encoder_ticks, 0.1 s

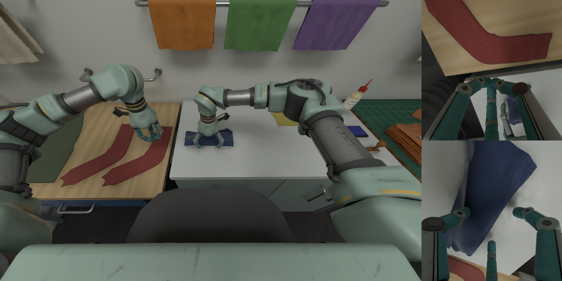R joints 88 9 -102 86 -120 93 49, 508 9 449, 2 -1 -100, -100 0 -2, 86, tips 0 -51 147, 44 25 147, -44 25 147. L joints 79 47 -73 112 131 -125 -51, 459 229 539, -1 -1 -100, 93 36 -1, 0, tips 0 7 146, 7 -4 147, -7 -4 147. Torso joints 346. Base. Head 0 52. Camera 102 1 973, 62 0 -79, 0 -100 0
3048,2154,884,3021,678,3101,2610,86,0,-51,147,44,25,147,-44,25,147,2947,2579,1217,3324,3533,624,1466,0,0,7,146,7,-4,147,-7,-4,147,346,0,0,2048,2046,2636

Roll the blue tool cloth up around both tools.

3037,2153,881,3019,668,3091,2621,86,0,-52,147,44,26,147,-44,26,147,2947,2579,1217,3323,3533,624,1467,0,0,4,144,2,-2,145,-3,-2,144,346,0,0,2048,2046,2636
